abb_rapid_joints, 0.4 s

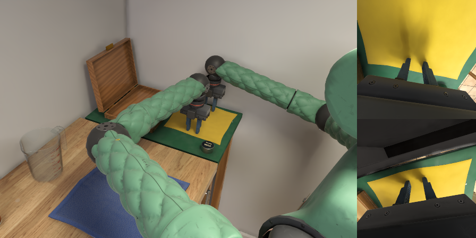R joints 51 50 -45 84 64 -99 88, 855 -484 924, 0 0 -100, -91 -42 0, 31. L joints 78 -4 -90 70 78 -86 9, 774 -311 924, 0 0 -100, -91 -41 0, 31. Torso joints 739. Base. Camera 15 464 1719, 61 -55 -57, -64 -77 6
T_ROB_R: MoveAbsJ [50.8,49.8,-44.9,84.3,64.1,-99.1,87.8], vmax, fine, tool0;
T_ROB_R: g_MoveTo 31.0;
T_ROB_L: MoveAbsJ [78.3,-4.3,-90.4,70.1,78.4,-86.2,9.1], vmax, fine, tool0;
T_ROB_L: g_MoveTo 31.0;
Set_torso [739.2];
Set_base [0.0,0.0,0.0];

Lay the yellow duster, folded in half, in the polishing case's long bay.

T_ROB_R: MoveAbsJ [50.7,49.6,-45.0,83.9,64.0,-98.8,87.5], vmax, fine, tool0;
T_ROB_R: g_MoveTo 29.0;
T_ROB_L: MoveAbsJ [78.0,-4.4,-90.6,69.9,77.8,-85.7,9.3], vmax, fine, tool0;
T_ROB_L: g_MoveTo 28.0;
Set_base [0.1,-0.2,0.0];
